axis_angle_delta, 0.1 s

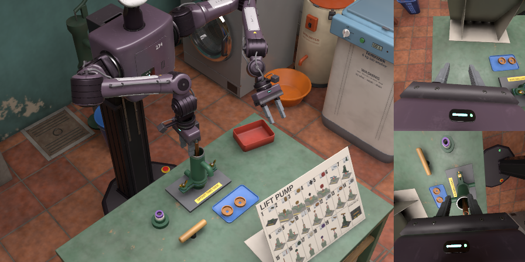R 432 -141 264, 1 0 -100, -97 25 -1, 40. L 554 237 211, 69 -20 -70, -27 -96 0, 46. Base. Camera 1274 -976 1547, -48 51 -71, 74 67 -3

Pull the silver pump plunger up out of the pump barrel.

right position: -0.1 3.3 3.5; rotation: -0.02 0.01 1.00 4.0
left position: 0.0 0.0 0.0
base: 0.0 0.0 0.0
